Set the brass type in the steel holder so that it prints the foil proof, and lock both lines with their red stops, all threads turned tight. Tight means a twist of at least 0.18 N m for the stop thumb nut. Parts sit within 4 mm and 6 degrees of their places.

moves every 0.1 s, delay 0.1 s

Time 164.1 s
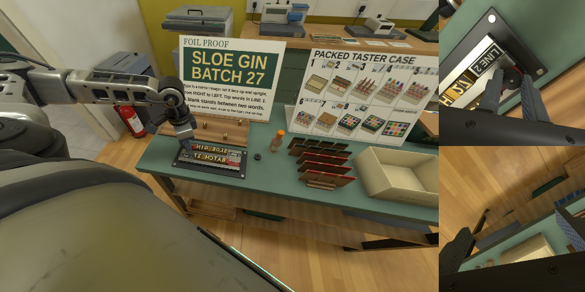C553 R604551231500600500416500554110e614519164 L473605327501600500462500593024e403535312 E531552

hold
hold
L500496500
L500488500
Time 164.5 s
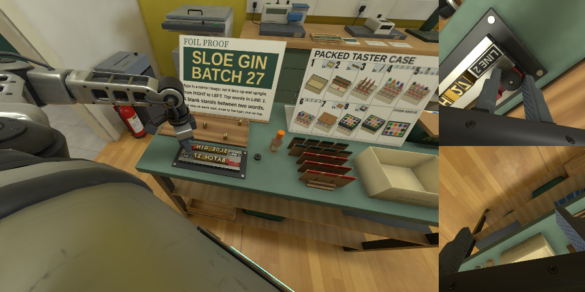C553 R604551231500600500416500554110e614519164 L473605327501600500462500593029e403535311 E531552

L505485500500494500500
L514488498499483500500
L525492497499469500507
L535494497500455500500
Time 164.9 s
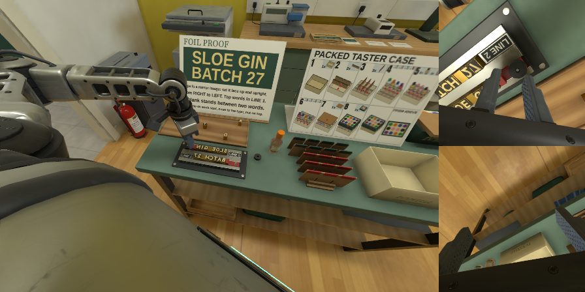C553 R604551232500600500416500554110e614519164 L477599327501600500446500584029e405535313 E531552

L540496496500447501500
L541498495500445500500
L542500495500444500500
L542501495500444500500e540514516
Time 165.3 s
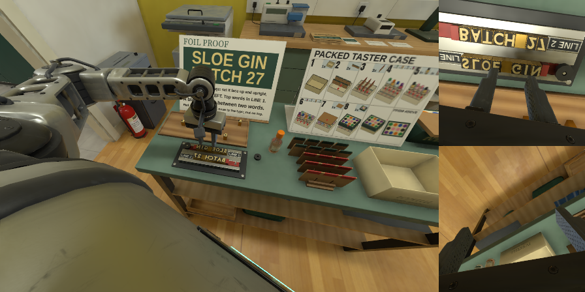C553 R604551231500600500416500554110e614519164 L494598324500600500402500521036e420542322 E531552

L542500495500445499500e541511513
L541499495500445499500
L541500495500444500500
L541500495500444500500
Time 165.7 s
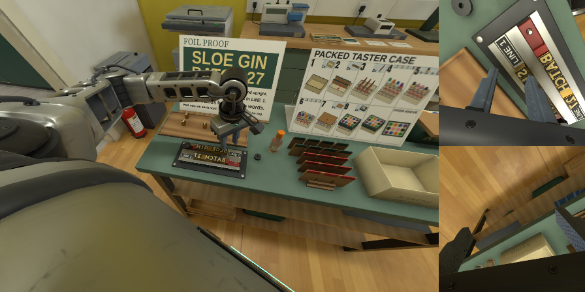C553 R604551231500600500416500554110e614519164 L513598322500600500419500441036e438548327 E531552

L542502495500445499500
L541505495500445499500
L536507496500451500500
L528509497500462500500
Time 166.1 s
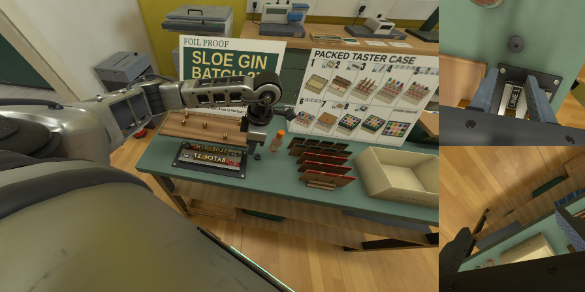C553 R604551231500600500416500554110e614519164 L531599319500600499489499401036e457554327 E532552

L518508498501476500500
L508504499501490499500
hold
hold
